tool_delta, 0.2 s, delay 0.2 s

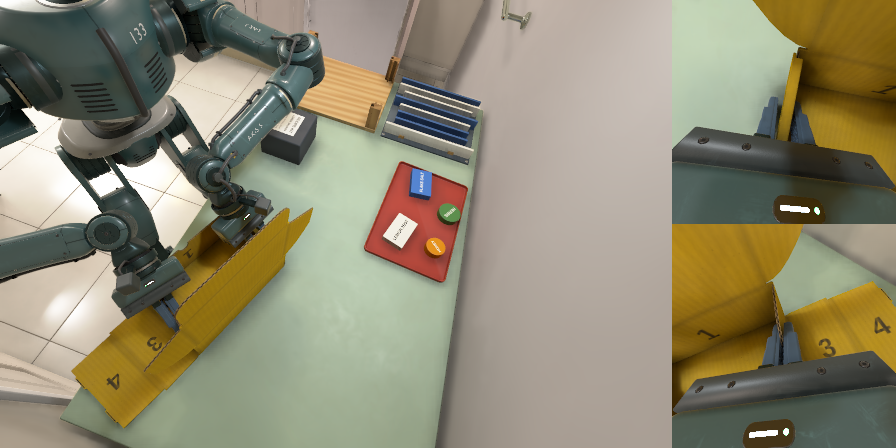R -199 653 152, 50 63 -59, -76 -1 -65, 3. L -66 668 329, 49 83 -27, -60 10 -80, 18. Base. Camera 1554, 10 85 51, 99 -12 0

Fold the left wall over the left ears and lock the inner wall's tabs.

R495498506500503501497 L493498512504500501503 B500500500
